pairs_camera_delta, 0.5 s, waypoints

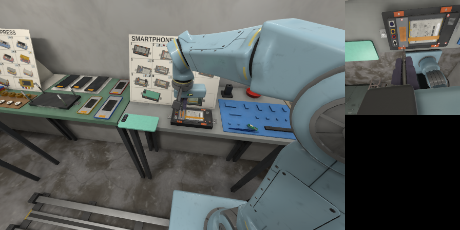R 33 -34 486, 1 69 73, 100 -1 0, 7. Base. Head 8 46. Camera 427, 0 -70 -72

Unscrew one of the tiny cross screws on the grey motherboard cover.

position x=+1 y=-2 z=+3 rotation rx=+0.1 ry=+39.1 rz=+40.3 grip=-7 | base forward=+0 left=+0 turn_left=+0.0
